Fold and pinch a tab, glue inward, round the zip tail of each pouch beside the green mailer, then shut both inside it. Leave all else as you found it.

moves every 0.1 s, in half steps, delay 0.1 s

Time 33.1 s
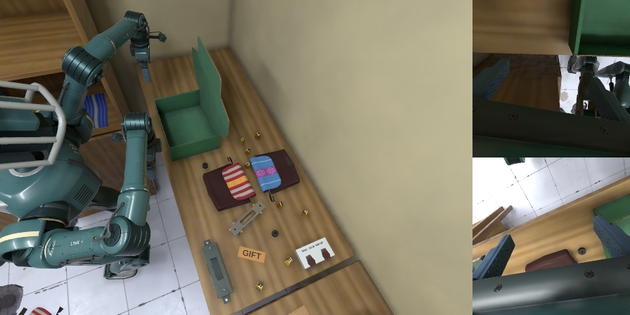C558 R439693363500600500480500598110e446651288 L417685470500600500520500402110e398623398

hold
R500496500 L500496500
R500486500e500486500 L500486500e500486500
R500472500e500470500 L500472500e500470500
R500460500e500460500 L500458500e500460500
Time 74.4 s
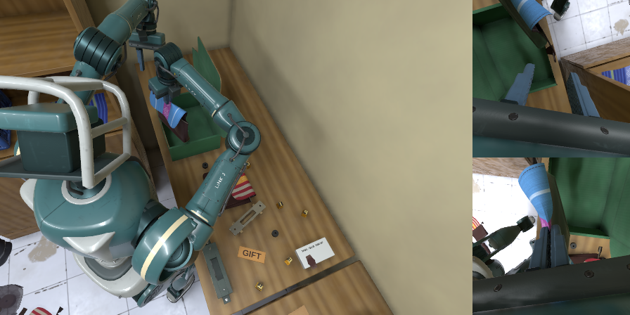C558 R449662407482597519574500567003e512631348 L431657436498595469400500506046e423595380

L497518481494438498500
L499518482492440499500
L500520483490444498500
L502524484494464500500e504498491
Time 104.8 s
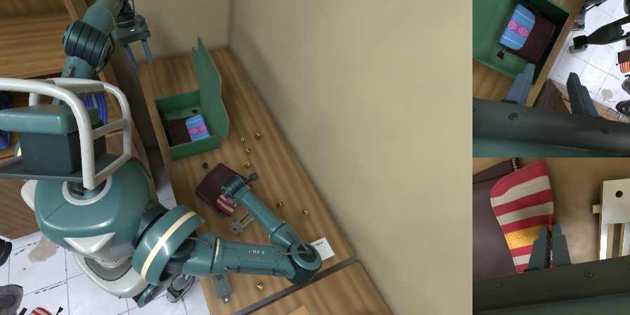C558 R519733350516596521579500439005e553662279 L426652439526590466421500439046e417594384

R491408507e504460506
R490406509
R490408509
R487408510
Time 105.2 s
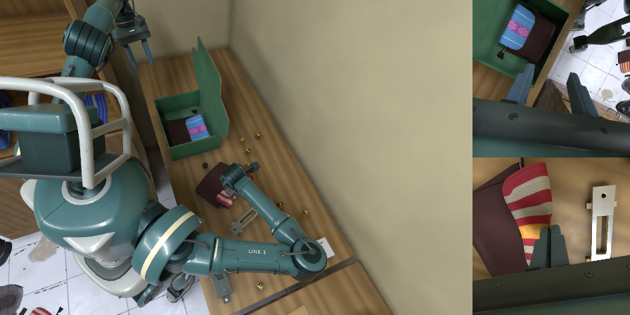C558 R517713352516596521579500439003e554654280 L426652439526590466421500439046e417594384

R487408510
R487406512
R486408514
R487416512e497458525
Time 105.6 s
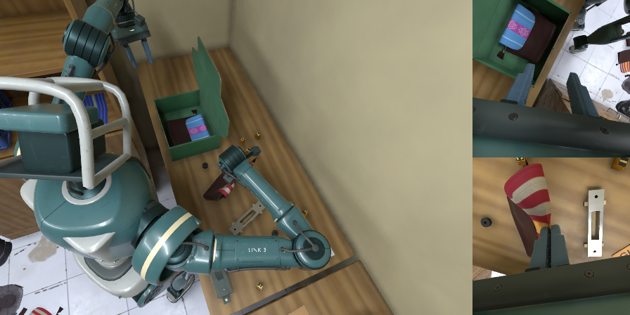C558 R514693354516596521579500439003e553646285 L426652439526590466421500439046e417594384

R491446507e496468516
hold
hold
hold
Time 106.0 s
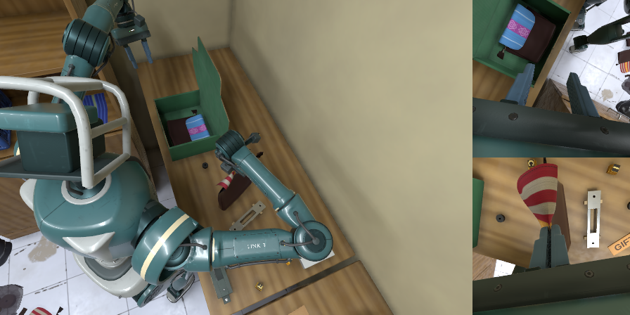C558 R513684355516596521580500439003e553642287 L426652439526590466421500439046e417594384

hold
R500500500
hold
hold
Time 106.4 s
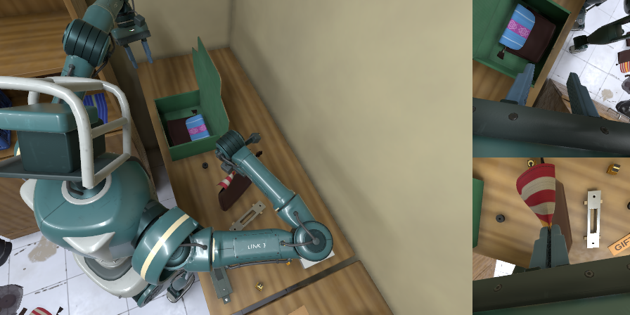C558 R513684355516596521579500439003e553642287 L426652439526590466421500439046e417594384

hold
hold
hold
hold
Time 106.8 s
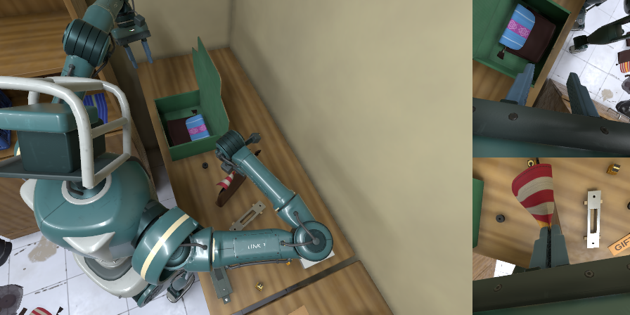C558 R513684355516596521579500439003e553642287 L426652439526590466421500439046e417594384

hold
R494458498498484499500 L498506499490492492500
R485420494496468500500 L496510499483486484500
R461418489495462502500 L494510498486488488500
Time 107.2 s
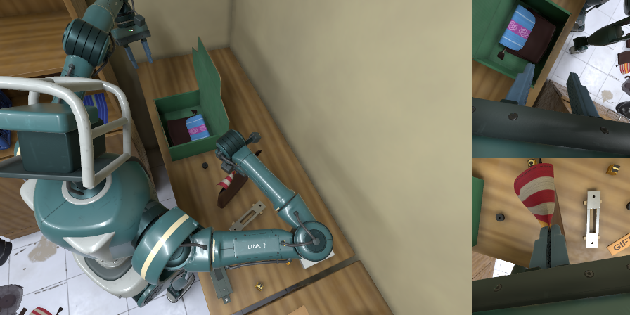C558 R513681355515597521582500443003e553641287 L426653439528589464422500437046e416594385

R439442484495464502500
R424460485496464500500 L501500498
R413468491497462501500
R406474514497462503500e475464572
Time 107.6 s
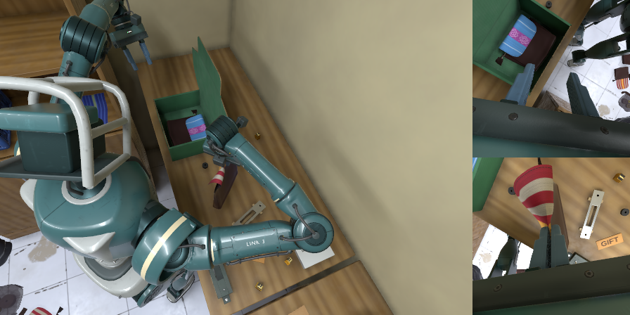C558 R498666352508597521595498470003e550632296 L426654439535585461426500433046e414594387

R408480536497462503500e468466586
R423488547499464502500
R441494552499464502500
R448496559501462503500
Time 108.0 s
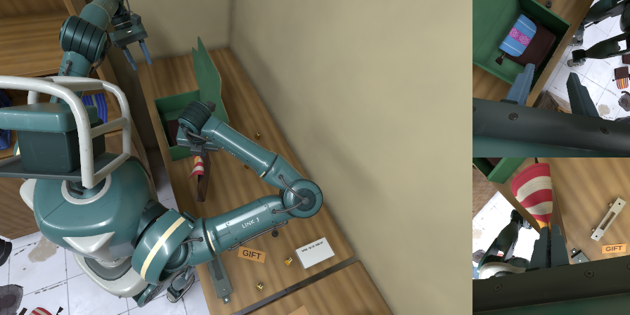C558 R480662359501598521600499498003e542627314 L425654439535585461426500433046e414594387

R449496568501462503500
R448498576501464503500
R447500584504464501500
R448500587504462501500
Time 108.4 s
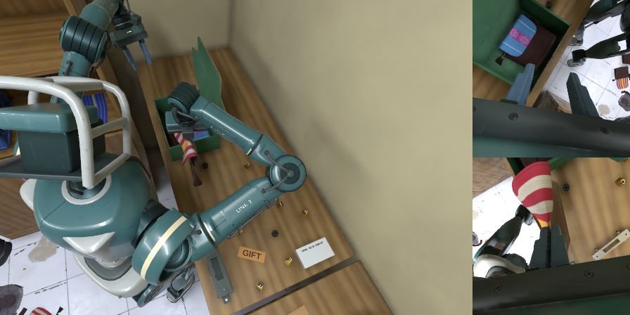C558 R470662372495598520598501522003e536628325 L426654439535585461426500433046e414594387

R449498589506462502500
R448498591506464502500
R448500591506464502500
R449500589506464502500
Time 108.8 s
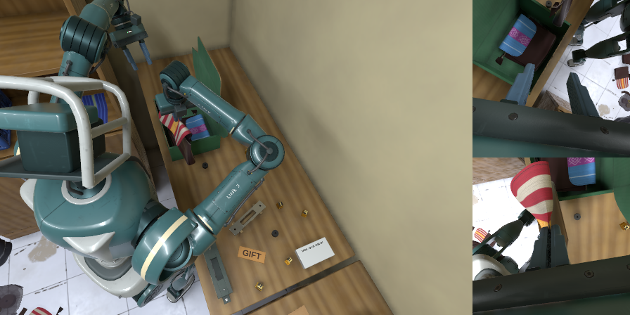C558 R459661391488597519588501548003e524630339 L426654439535585461426500433046e414594387

R454500583507466503500
R470500553506478502500
hold
hold
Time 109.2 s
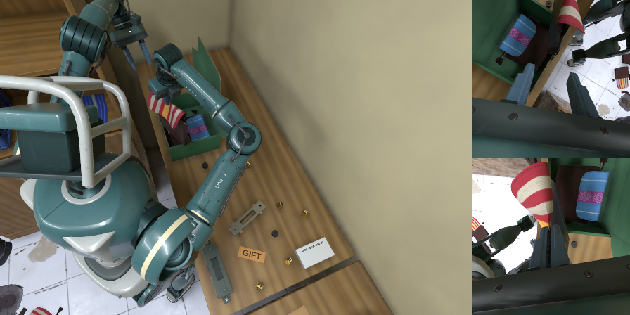C558 R449662407482597519574501567003e512632348 L425654439535585461426500433046e414594387

R503498499
hold
hold
hold
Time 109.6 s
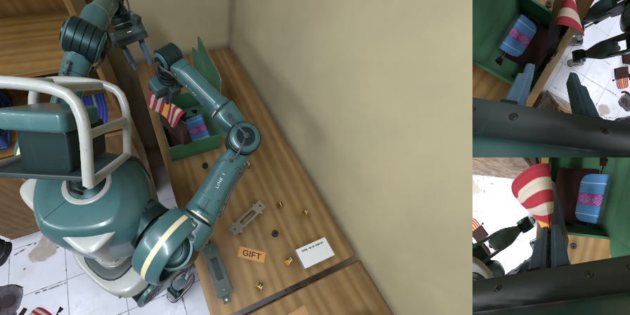C558 R449662407482596520574500567003e512632348 L426654439535585461426500433046e414594387

hold
hold
L503506499502504501500
L512536486510520506500
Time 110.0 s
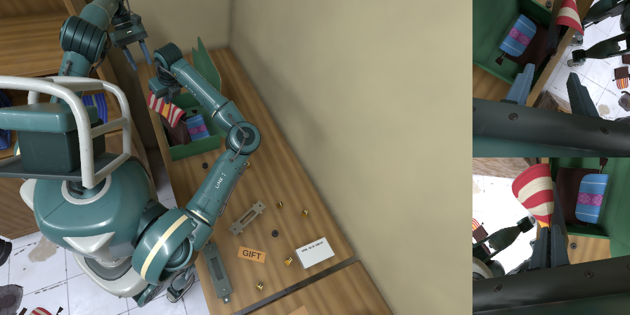C558 R449661407482596520574500567003e512632348 L425654439535585461425500433046e414594387

L521566474520536515500
L522566472516530513500
L515550478508516507500e525506480
L510540485
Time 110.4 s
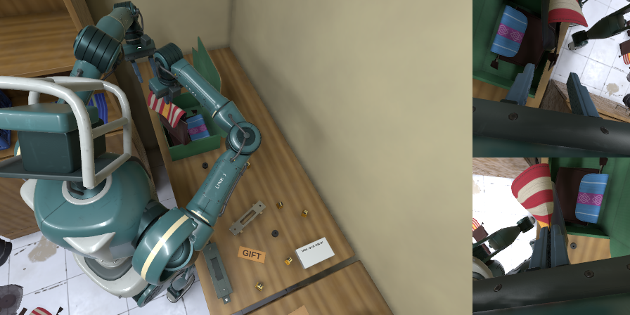C558 R450661407482596520574500567003e512632348 L429666434521591464414500449046e422596382

L510534487502502501460
L506520490500500500460
L501506496500500500460
L499500502501500498463
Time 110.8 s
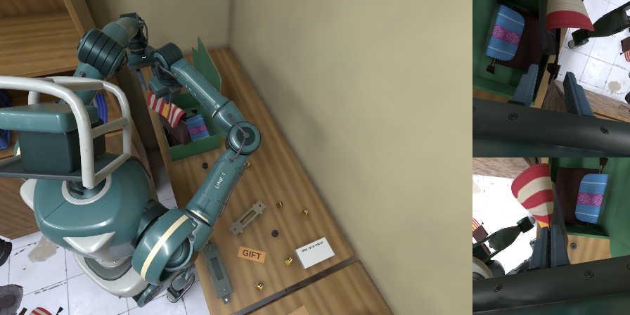C558 R450661407482596520574500567003e512632348 L431672431520591464413499450032e425597380

hold
hold
hold
hold
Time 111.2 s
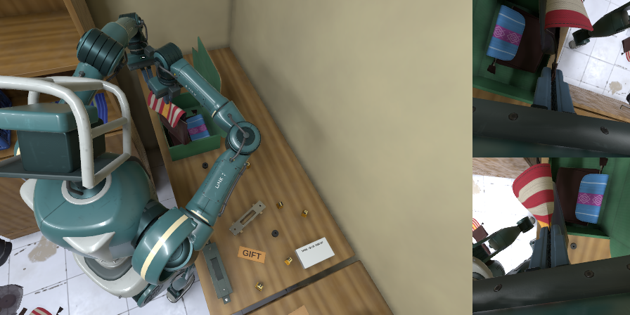C558 R449661407482596520574500567003e512632348 L431672432520591465413500451003e425597381

hold
hold
L501500498500500500525
hold
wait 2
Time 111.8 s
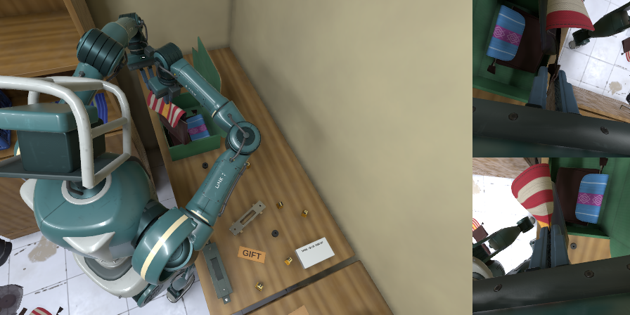C558 R449661407482596520574500567003e512632348 L431672431520591465413500450020e425597380

hold
hold
L501500498
L505498487
L510496476500500500472
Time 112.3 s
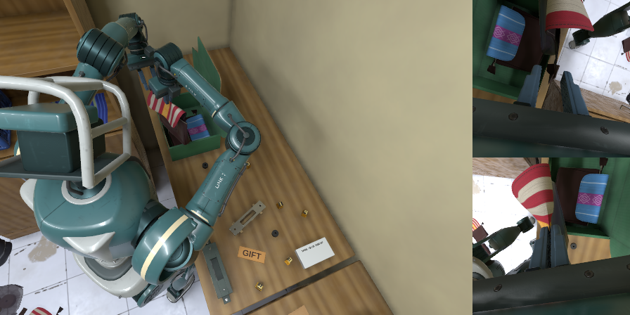C558 R449662407482596520574500567003e512632348 L431672431520591465413500450028e425597379

L507498481
L503500493
hold
hold
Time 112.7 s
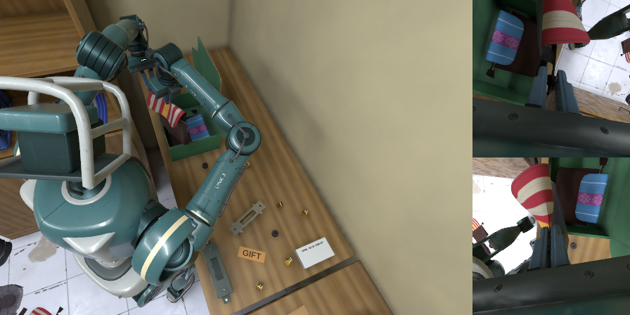C558 R449661407482596520574500567003e512632348 L432671428520591465413500450008e426596377

hold
hold
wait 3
L500500500500500500540
L500498500500500500540
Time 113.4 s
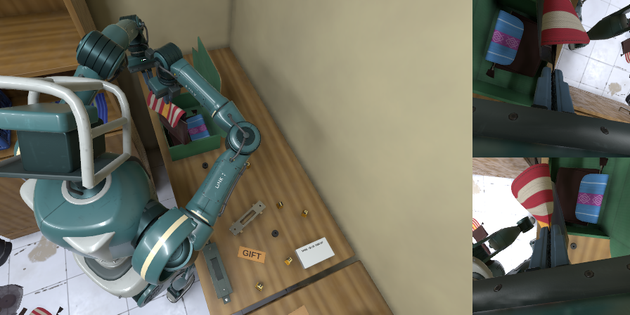C558 R449661407482596520574500567003e512632348 L432671428520591465413500450003e426596377

L499496502500500500539
L499494504
L498488506
L490468515
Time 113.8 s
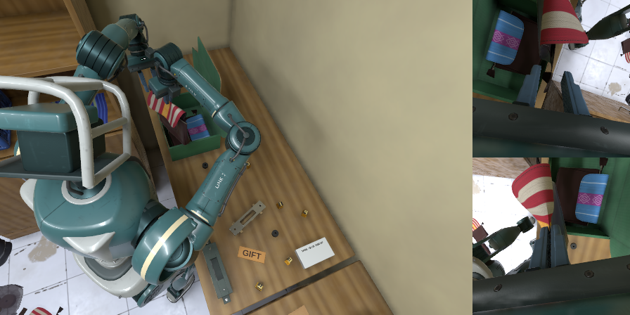C558 R449661407482596520574500567003e512632348 L432671428520591465413500450034e426596377

L483448527
L480446533
L482454529
L489474517
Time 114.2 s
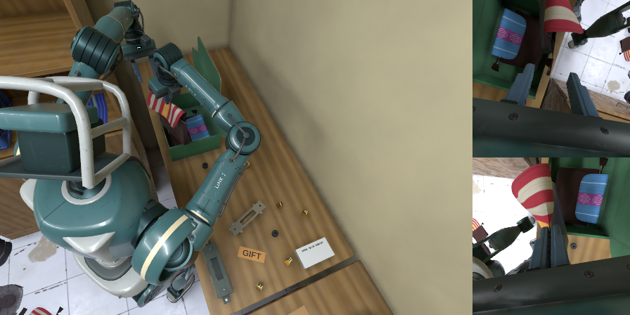C558 R449661407482596520574500567003e512632348 L429660434520591465413500450046e421595381

hold
hold
hold
R487512533500522500500 L494478515496484499500
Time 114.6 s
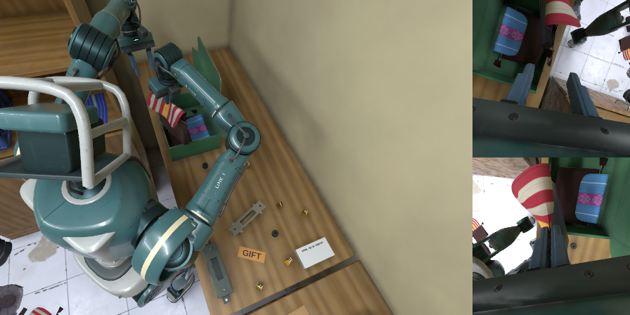C558 R449661407482596520574500567003e512632348 L428658436520591465413500450046e421595381

R474524565501542498500 L487458527494472498500
R468540569501544498500 L487468523496478499500
R474556554502538501500 L494490509
R485576533502522501500
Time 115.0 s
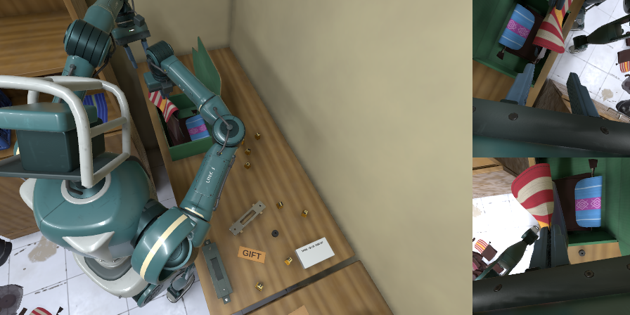C558 R444668419488597523589500545003e503632352 L426652440526590466421500439046e418594384

R493588517
R510580513501502496500
R529564514502502494500
R550542520506500491500
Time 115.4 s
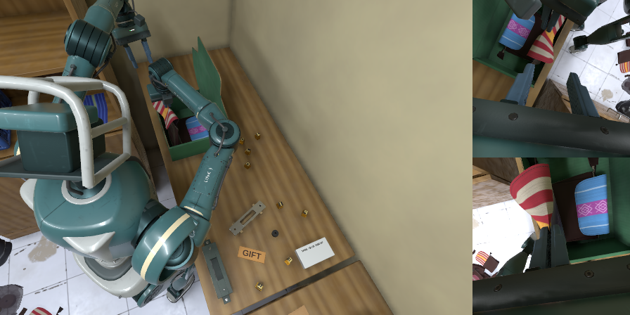C558 R444685423491596525592498539003e500639355 L426652439526590466421500439046e418594384

R563530525504500489500
R565528526506500485500
R563534525507500483500
R559542524507500481500
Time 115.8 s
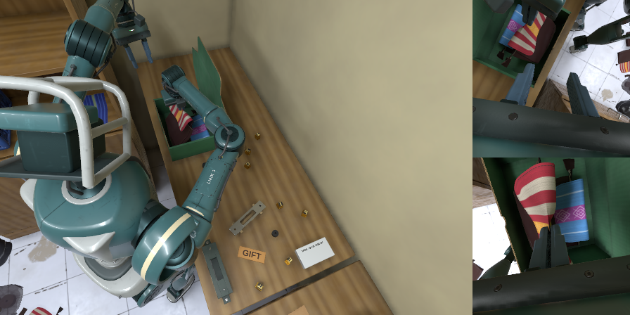C558 R459693429501596529591487539003e505643354 L426652439526590466421500439046e418594384

R555548524507500481500
R548554521508500480500
R541558516508500480500
R532564513509500482500
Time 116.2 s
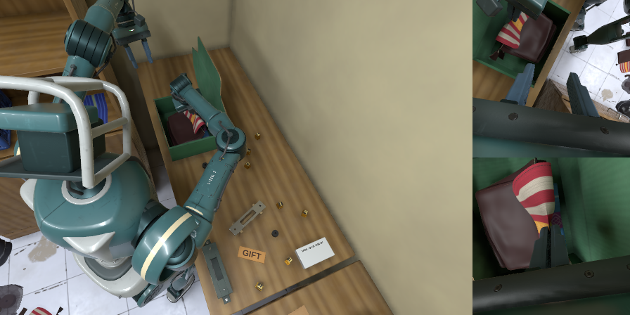C558 R469705434515593535588471538003e506647354 L426652439526590466421500439046e418594384

R526566510509500482500
R520570508507500483500
R515564506506500485527
R507540503504500491500
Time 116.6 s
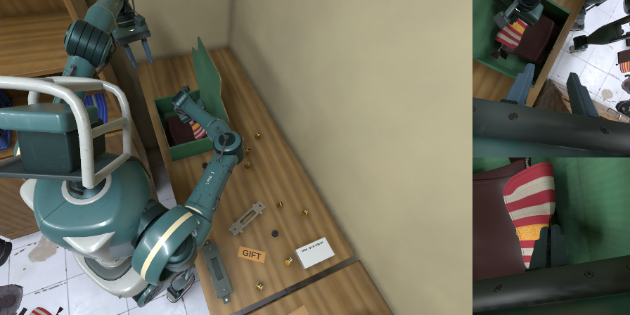C558 R474718436525589539584461536003e505652355 L426652439526590466421500439046e418594384

hold
hold
hold
hold
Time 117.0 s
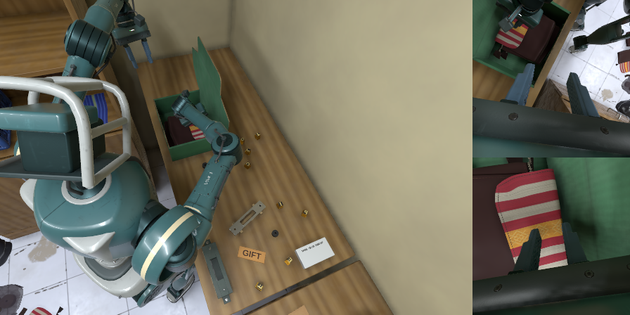C558 R474721436527587540583458536030e503654355 L426652439526590466421500439046e418594384

hold
R502498501
R499492497
R486466488498500506500
R471440475496500511500
R467426470494500515500
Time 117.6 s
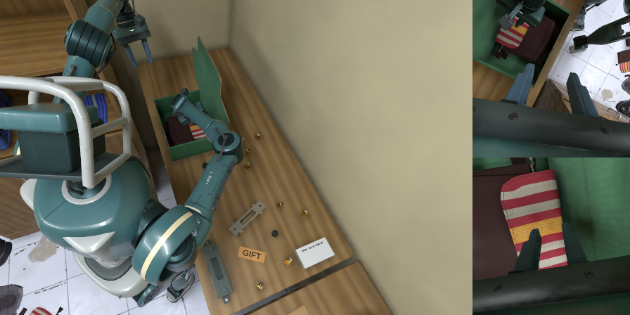C558 R471714433524589539585462536030e505650354 L426652439526590466421499439046e418594384

R467426465494500515500
R469430459494502515500
R469432453494500515500
R471436448492500514500
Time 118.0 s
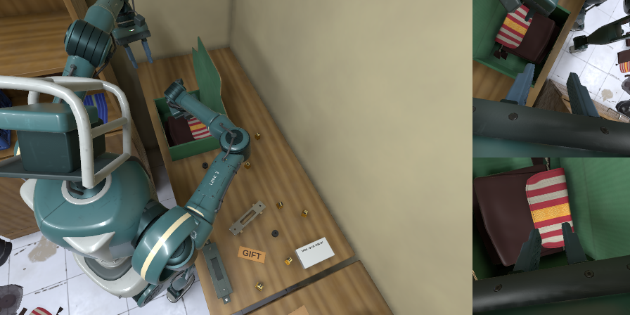C558 R465700426515592536588471537030e509644352 L426652439526590466421499439046e418594384

R475442449493500512500
R485464468
R494488487
R498500499499500502500
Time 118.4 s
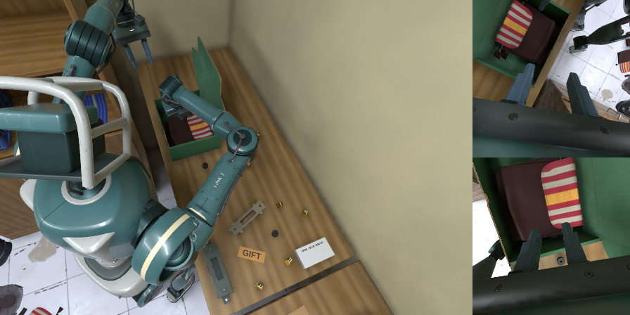C558 R461690417509594533590479538030e513639349 L426652439526590466421500439046e418594384

hold
R496502499500498504530 L499498502503504499490e492494499
R477502482509484521500 L493494508513524499500
R458502464517468537500 L483490517526544500500
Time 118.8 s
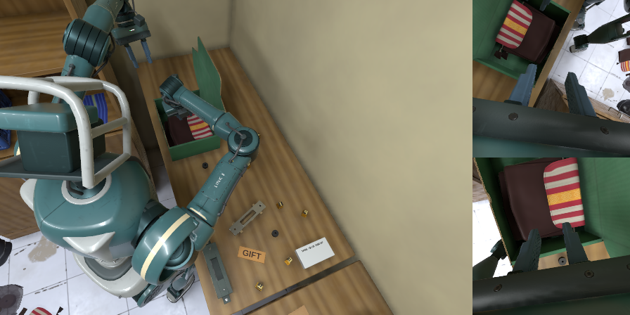C558 R460691417505594533590481540036e514639349 L426652440525591466419501441036e417594384

R451500455524460546500 L482488519530556499500
R453498457525462545500 L481488520528558500500
R467498474517476528500 L478488522526558504500e512500487
L479488520524554505500
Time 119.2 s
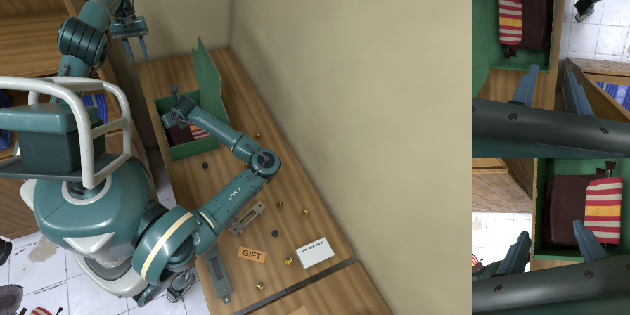C558 R450690408465582545579500562060e530652338 L421649444512597480401509486036e417592381

R498500499 L487492512514534503500
L496496505506512500500
L499500502502502501500
hold
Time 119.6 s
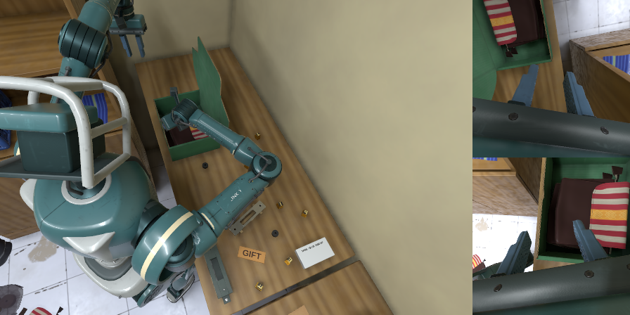C558 R450690408464582545578500562060e530652338 L419648446508599485400508502036e417591380

R500500500e500494500
R500490500e501484498 L500490500e500490500
R500474500e501470498 L500474500e500476500
R500458500e500460500 L500458500e500462500
